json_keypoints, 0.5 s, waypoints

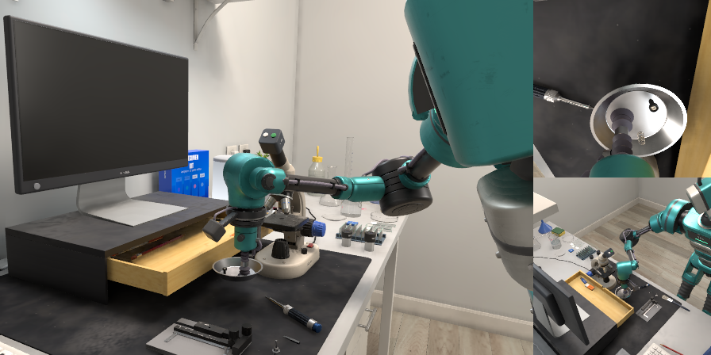R 403 -242 796, 0 0 -100, 99 14 0, 0. Camera 94 351 1079, 41 -90 -16, -91 -42 3
{"arm": {"points": [402.1, -241.7, 915.6, 392.6, -243.1, 795.6, 412.4, -240.3, 795.7]}}

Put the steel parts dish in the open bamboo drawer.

{"arm": {"points": [404.3, -240.7, 965.9, 394.5, -242.0, 845.9, 414.3, -239.2, 846.0]}}
